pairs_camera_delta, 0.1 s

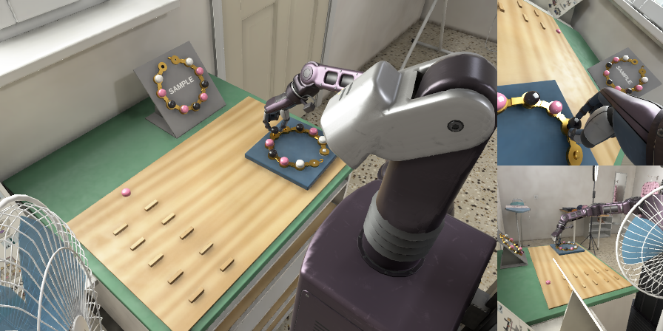R 77 -109 1141, 1 70 71, -99 -11 13, 9, tips 13 24 104, 13 54 105, 5 38 53, -9 35 48, -18 35 43. Base. Camera 793, 0 -70 -71

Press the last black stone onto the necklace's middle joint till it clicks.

position x=+0 y=+2 z=+2 rotation rx=+0.0 ry=+0.0 rz=-0.1 grip=-9 thumb thumb_x=+1 thumb_y=+11 thumb_z=-3 index index_x=+1 index_y=-10 index_z=-2 middle middle_x=+0 middle_y=-1 middle_z=+1 ring ring_x=+0 ring_y=+0 ring_z=+0 little little_x=+1 little_y=-1 little_z=+0 | base forward=+0 left=+0 turn_left=+0.0
